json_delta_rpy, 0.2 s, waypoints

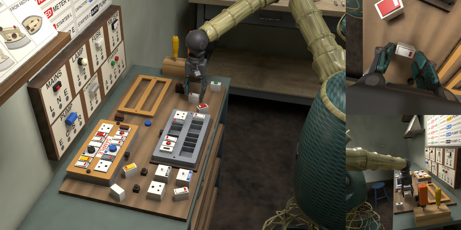R 625 -274 64, 0 1 -100, 100 3 0, 56. Camera 329 1011 965, 23 -75 -62, -96 -29 -1

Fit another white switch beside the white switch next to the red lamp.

{"arm": {"position": {"x": 0.1, "y": 0.5, "z": -0.4}, "grip": 0.27}}
